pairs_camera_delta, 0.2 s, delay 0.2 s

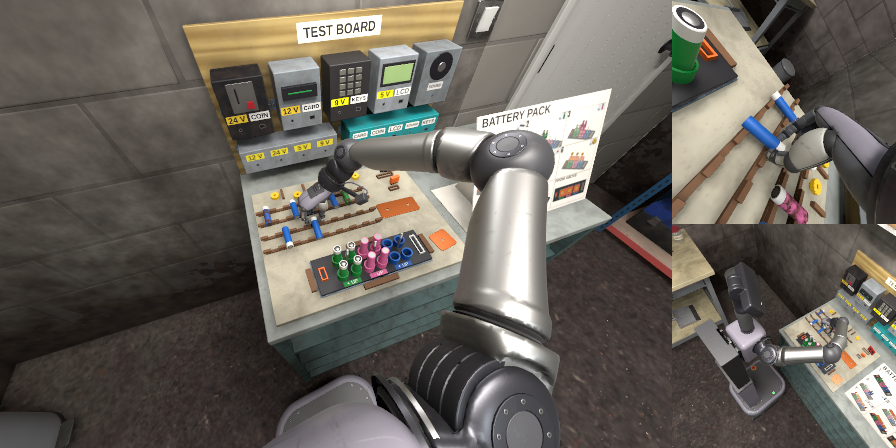R -58 -10 644, -1 58 81, -94 27 -20, 6, tips 13 26 104, 13 53 105, 5 37 57, -8 34 51. Base. Head -25 52. Camera 1386, 0 -62 -79

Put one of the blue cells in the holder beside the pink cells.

position x=-2 y=-7 z=-1 rotation rx=+13.2 ry=-3.9 rz=+3.1 grip=-6 thumb thumb_x=+1 thumb_y=+4 thumb_z=-1 index index_x=+1 index_y=-3 index_z=-1 middle middle_x=+0 middle_y=+0 middle_z=+0 ring ring_x=+0 ring_y=+1 ring_z=-1 | base forward=+0 left=+0 turn_left=+0.0
